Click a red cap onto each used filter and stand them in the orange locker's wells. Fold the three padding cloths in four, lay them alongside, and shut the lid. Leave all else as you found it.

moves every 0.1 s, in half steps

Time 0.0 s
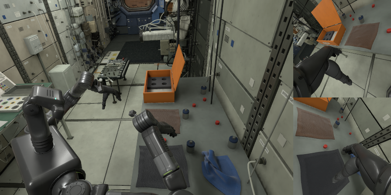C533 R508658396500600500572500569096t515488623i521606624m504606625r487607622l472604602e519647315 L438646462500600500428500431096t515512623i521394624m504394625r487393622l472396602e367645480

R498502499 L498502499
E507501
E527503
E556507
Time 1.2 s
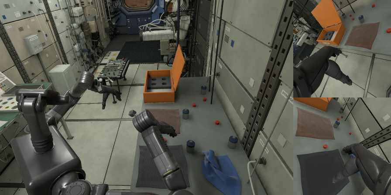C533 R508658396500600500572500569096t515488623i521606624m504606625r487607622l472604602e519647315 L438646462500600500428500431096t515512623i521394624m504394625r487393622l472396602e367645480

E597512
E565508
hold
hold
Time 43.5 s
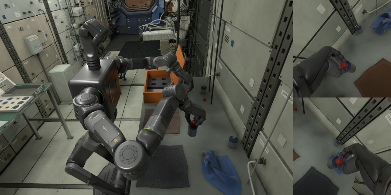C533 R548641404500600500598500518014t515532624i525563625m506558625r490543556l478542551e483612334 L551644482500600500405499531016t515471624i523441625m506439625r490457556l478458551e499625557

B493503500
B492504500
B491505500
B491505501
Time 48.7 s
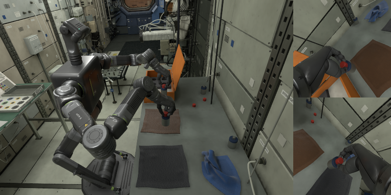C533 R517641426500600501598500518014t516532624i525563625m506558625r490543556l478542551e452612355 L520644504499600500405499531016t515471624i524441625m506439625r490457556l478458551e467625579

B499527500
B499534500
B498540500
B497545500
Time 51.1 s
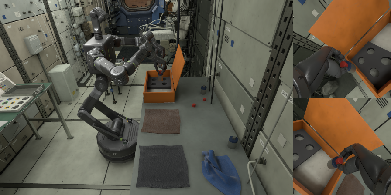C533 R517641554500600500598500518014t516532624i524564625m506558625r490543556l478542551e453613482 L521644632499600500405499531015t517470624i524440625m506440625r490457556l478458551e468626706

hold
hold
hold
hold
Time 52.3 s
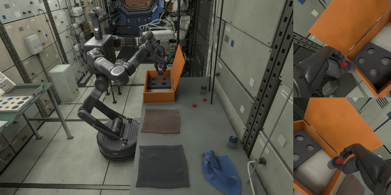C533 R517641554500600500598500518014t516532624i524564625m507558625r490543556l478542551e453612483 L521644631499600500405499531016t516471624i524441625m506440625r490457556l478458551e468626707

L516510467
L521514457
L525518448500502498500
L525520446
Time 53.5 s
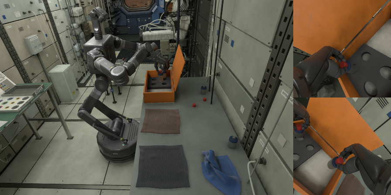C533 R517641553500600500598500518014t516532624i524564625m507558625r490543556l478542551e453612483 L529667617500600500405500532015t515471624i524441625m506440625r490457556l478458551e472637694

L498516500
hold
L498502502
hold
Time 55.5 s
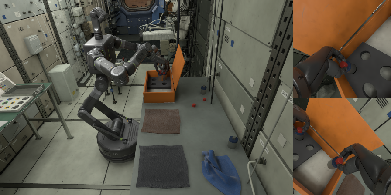C533 R517641553500600500598500518014t516532624i524564625m507558625r490543556l478542551e453613483 L529671616500600500405500532015t515471624i524441625m506440625r490457556l478458551e471638694

L498510500
L498510500
L498512500
L498512502
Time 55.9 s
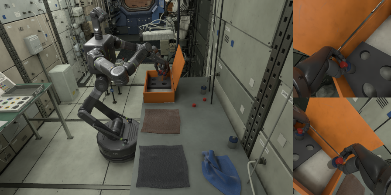C533 R517641553500600500598500518014t516532624i524564625m507558625r490543556l478542551e453613483 L529673616500600500405500532015t515471624i524441625m506440625r490457556l478458551e471639694

L498512502
L498512502
L498512502
L498510500
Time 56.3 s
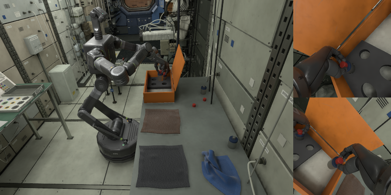C533 R517641553500600500598500518014t516532624i524564625m507558625r490543556l478542551e453613483 L529676616500600500405500532015t515471624i524441625m506440625r490457556l478458551e470640694

L498510500
L498510500
L498512500
L498510500
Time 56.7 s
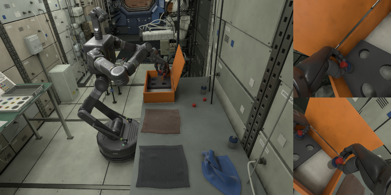C533 R517641553500600500598500518014t516532624i524564625m507558625r490543556l478542551e453613483 L529678616500600500405500532015t515471624i524441625m506440625r490457556l478458551e470641694

L498510502
L498512502
L498502500
L498500502
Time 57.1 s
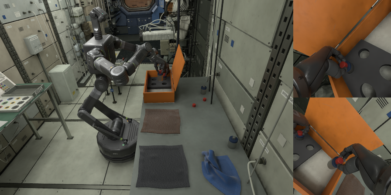C533 R517641553500600500598500518014t516532624i524564625m507558625r490543556l478542551e453613483 L529678616500600500405500532015t515471623i523441625m506440625r490457556l478458551e469642694

hold
hold
hold
hold
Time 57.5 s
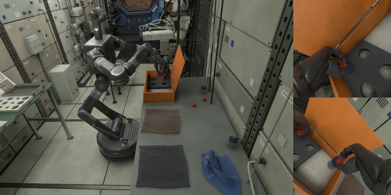C533 R517641553500600500598500518014t516532624i524564625m507558625r490543556l478542551e453613483 L529678616500600500405500532015t514471623i523441625m506440625r490457556l478458551e469641694

Lt502481494
Lt501483496i499507498m500509496
Lt500493498i499503499m500504498
Lt499500500i500499500m500499500
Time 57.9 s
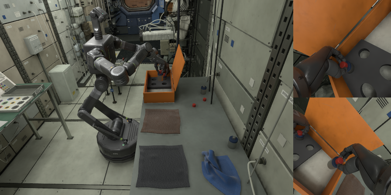C533 R517641553500600500598500518014t516532624i524564625m507558625r490543556l478542551e453613483 L529678616500600500405500532017t515472624i524441625m506439625r490457556l478458551e469641694

Lt500501500m500499500
Lt500501500i500498500m500498500
Lt500502500i500498500m500498500
Lt500504500i500495500m500495500
Lt500510500i500487500m500488500r500500503l500501501
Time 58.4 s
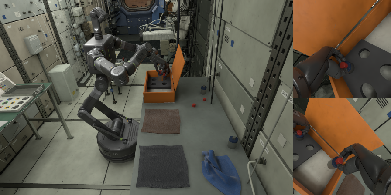C533 R517641553500600500598500518014t516532624i524564625m507558625r490543556l478542551e453613483 L529678617500600500405500532026t514476624i524436625m506435625r490457556l478458551e469641694

Lt501511500i500487500r500502506l501502505
Lt501506500i500491500r500503507l500502504
Lt501500500r500501504l501501506
Lt500497500r500500502
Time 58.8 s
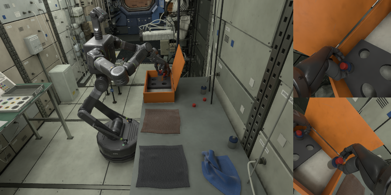C533 R517641553500600500598500518014t516532624i524564625m507558625r490543556l478542551e453613483 L529678616500600500405500532043t515483624i524425625m506425625r490459563l478461557e469641694

Lr500500502l501500504
Ll500500502
Lr500500502
Lr500501501
Lr500501501
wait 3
L498504500
hold
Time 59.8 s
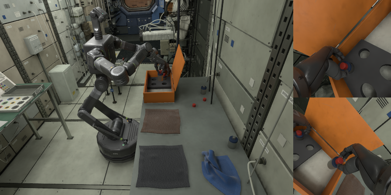C533 R517641553500600500598500518014t516532624i524564625m507558625r490543556l478542551e453613483 L529678616500600500405500532041t515481624i524425625m506425625r490460566l478461559e469641694

hold
hold
L498486500
L498468500
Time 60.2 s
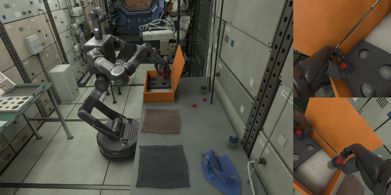C533 R517641553500600500598500518014t516532624i524564625m507558625r490543556l478542551e453613483 L529676616500600500405500532041t515481624i524425625m506425625r490460566l478461559e469641694

L498446500
L498430502
L494416506
L489412515500502500500
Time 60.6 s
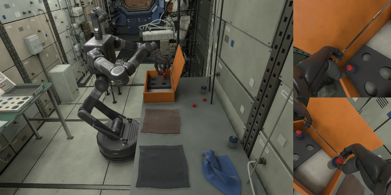C533 R517641553500600500598500518014t516532624i524564625m507558625r490543556l478542551e453613483 L529662617500600500405500532041t515481624i524425625m506425625r490460566l478461559e472636694

L476422534500506500500
L461436552500510500500
L450448567500512502500e468464568
L448454573500512502500
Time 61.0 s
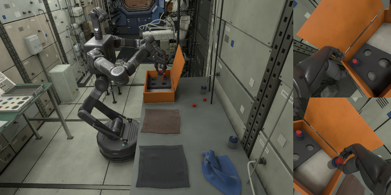C533 R517641553500600500598500518014t516532624i524564625m507558625r490543556l478542551e453613483 L521650627500600500407500538041t515481624i524425625m506425625r490460566l478461559e469630703

L446458575500512502500
R498500502 L446460573500514500500
R501502510 L446462571500514500500
R503504522 L446460571500514502500
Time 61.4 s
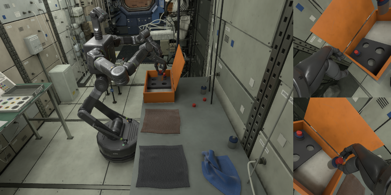C533 R518641555500600500598500518014t516532624i524564625m507558625r490543556l478542551e453613483 L511641642501600500411501546041t515481624i524425625m506425625r490460566l478461559e458624717

R506508538 L444462572500514502500
R509510550 L442466572500514502500
R514512561 L438468572500516502500
R514512565500498500500 L438470570500516502500
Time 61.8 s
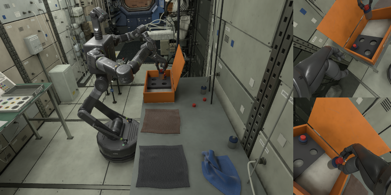C533 R520643565500600500598500518014t516532624i524564625m507558625r490543556l478542551e460614490 L500634656500600500416500555041t515481624i524425625m506425625r490460566l478461559e442617729

R514512567 L442470564500514500500
R514512567 L449474555500512500500
R514514567500500498500 L459480543500512500500
R514520567 L470490530500508502500
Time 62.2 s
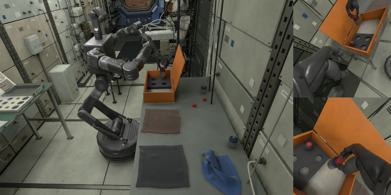C533 R523645579500600500598500519014t516532624i524564625m507558625r490543556l478542551e468614501 L490629666501600500421500562041t515481624i524425625m506425625r490460566l478461559e424607737

R514520567 L483498517500504502500
R514518565500498500500
R514528557
R511544545
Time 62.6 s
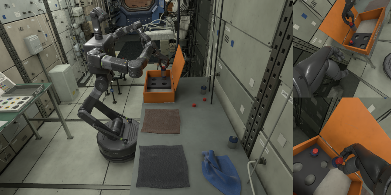C533 R526650591500600499598501520014t516532624i524564625m507558625r490543556l478542551e474616512 L489628668500600500422500563041t515481624i524425625m506425625r490460566l478461559e420605737

R506558526
R501566512 L498500496
R498566500
R498560498
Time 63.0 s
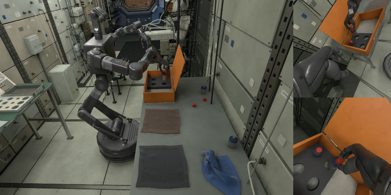C533 R527662594500600499598500520014t516532624i524564625m507558625r490543556l478542551e474622515 L489628668500600500422500563041t515481624i524425625m506425625r490460566l478461559e420605737

R498548498
R498534498
R498518498
R498508498
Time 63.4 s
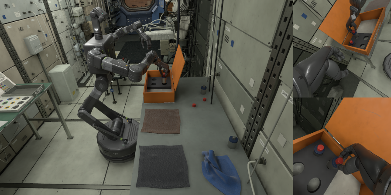C533 R527668594500600500598500520014t516532624i524564625m507558625r490543556l478542551e473625515 L489628668500600500422500563041t515481624i524425625m506425625r490460566l478461559e420605737

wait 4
R500500498 L498502496
R500500496
hold
hold
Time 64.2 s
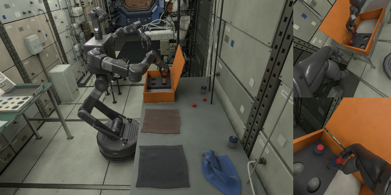C533 R527668594500600500598500520014t516532624i524564625m507558625r490543556l478542551e473625515 L489628668500600500422500563041t515481624i524425625m506425625r490460566l478461559e421605737

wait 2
R500504498
R502506498
R504508498
R504508498
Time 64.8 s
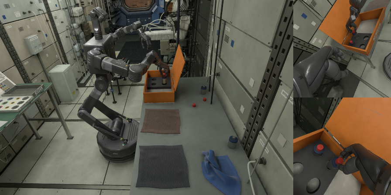C533 R527669594500600500598500520014t516532624i524564625m507558625r490543556l478542551e473625515 L489628668500600500422500563041t515481624i524425625m506425625r490460566l478461559e421605737

R500508498
R498510498
R498510498
R500510498
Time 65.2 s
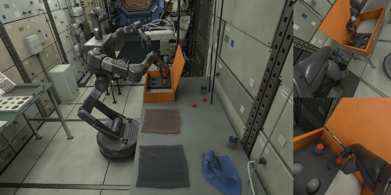C533 R528671594500600500598500520014t516532624i524564625m507558625r490543556l478542551e473626515 L489628668500600500422500563041t515481624i524425625m506425625r490460566l478461559e421605737

R500510498
R498512498
R498512498
R498510498
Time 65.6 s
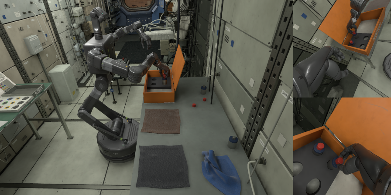C533 R528673594500600500598500520014t516532624i524564625m507558625r490543556l478542551e473627515 L489628668500600500422500563041t515481624i524425625m506425625r490460566l478461559e421605737

R498510498
R498512498
R498512498
R500512498
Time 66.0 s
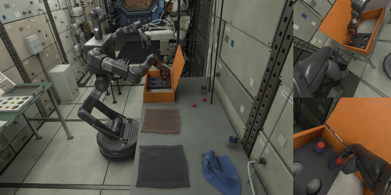C533 R528675594500600500598500520014t516532624i524564625m507558625r490543556l478542551e472628515 L489628668500600500422500563041t515481624i524425625m506425625r490460566l478461559e421605737

R500510498
R498510498
R498510498
R498512498e496510502
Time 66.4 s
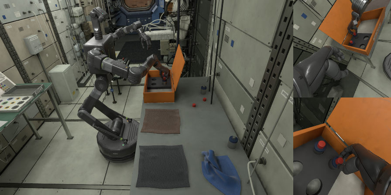C533 R528677594500600500598500520014t516532624i524564625m507558625r490543556l478542551e472629515 L489628668500600500422500563041t515481624i524425625m506425625r490460566l478461559e421605737

R500512498
R498510498
R498510498
R498500498m500500501
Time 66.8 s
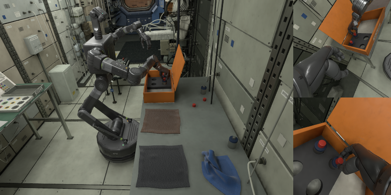C533 R528678594500600500598500520014t516532624i524563625m507558624r490543556l478542551e472631515 L489628668500600500422500563041t515481624i524425625m506425625r490460566l478461559e420605737

hold
hold
hold
hold
hold
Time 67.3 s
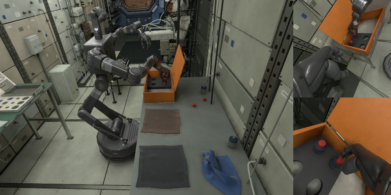C533 R528678594500600500598500520014t515532624i524563625m506558625r490543556l478542551e472630515 L489628668500600500422500563041t515481624i524425625m506425625r490460566l478461559e420605737

Rt502511497i498490497
Rt500502500i500498500
Rt500499500i500501500m500501500
Rt500499500i500501500m500502500
Rt500498500i499502500m500503500
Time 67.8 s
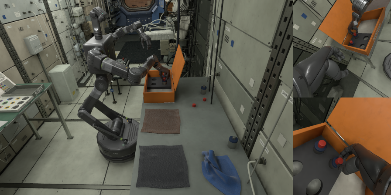C533 R528678594500600500598500520017t515530624i525565626m506559625r490543556l478542551e472630515 L489628668500600500422500563041t515481624i524425625m506425625r490460566l478461559e420605737

Rt500498500i500502500m500504500
Rt500492500i500507499m500512500r500499502l500499502
Rt500487500i500511500m500516500r500499504l500499503
Rr500497505l501498505
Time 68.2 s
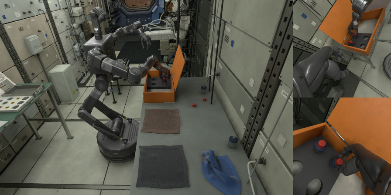C533 R528678594500600500598500520034t515522624i524572625m506570625r490542558l478541553e472630515 L489628668500600500422500563041t515481624i524425625m506425625r490460566l478461559e420605737

Rt500494500m500507500r500499506l500499503
Rr500500504l501498504
Rr500500504
Rr500500502l501499503
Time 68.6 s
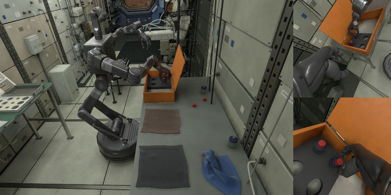C533 R528678594500600500598500520046t515516624i524577626m506577625r490541564l479539557e472630515 L489628668500600500422500563041t515481624i524425625m506425625r490460566l478461559e420605737

Rr500500502
Rr500500501
Rl500500501
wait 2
R498484498
R498462498
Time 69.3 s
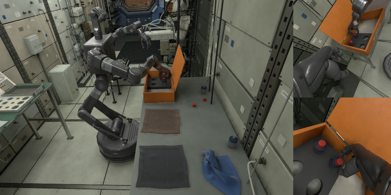C533 R528677594500600500598500520046t515516624i524577626m506577625r490540566l479539560e472630515 L489628668500600500422500563041t515481624i524425625m506425625r490460566l478461559e420605737

R498436498
R496422498500498500500
R488416497500492500500
R480420495500482500500
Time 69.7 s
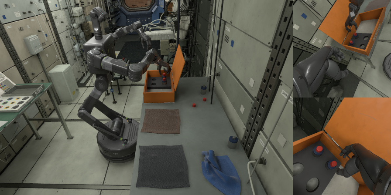C533 R527663594500600500598500522046t515516624i524577626m506577625r490540566l479539560e474623514 L489628668500600500422500563041t515481624i524425625m506425625r490460566l478461559e420605737

R470428494500474500500
R466434496502470500500
R468444496502472500500
R476458497500478500500
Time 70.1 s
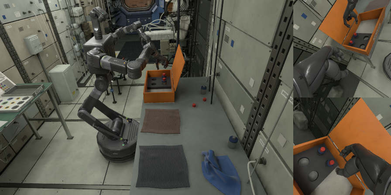C533 R521649593501600500592499539046t515516624i524577626m506577625r490540566l479539560e472616509 L489628668500600500422500563041t515481624i524425625m506425625r490460566l478461559e420605737

R486478497500488502500
R494492498
hold
hold
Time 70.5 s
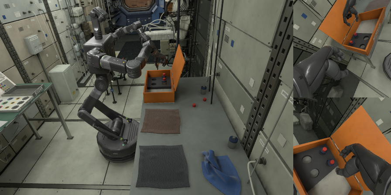C533 R519646593500600500590500544046t515516624i524577626m506577625r490540566l479539560e472614508 L489628668500600500422500563041t515481624i524425625m506425625r490460566l478461559e420605737

hold
B500494500
B501484500
B502473499
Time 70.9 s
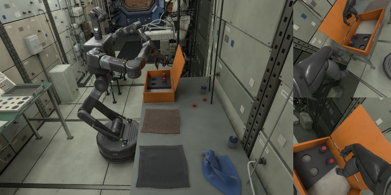C533 R519646590500600500590500544046t515516624i524577626m506577625r490540566l479539560e472614505 L489629665500600500422500563041t515481624i524425625m506425625r490460566l478461559e421605734

B503462499
B503453499
B503446499
B504440499
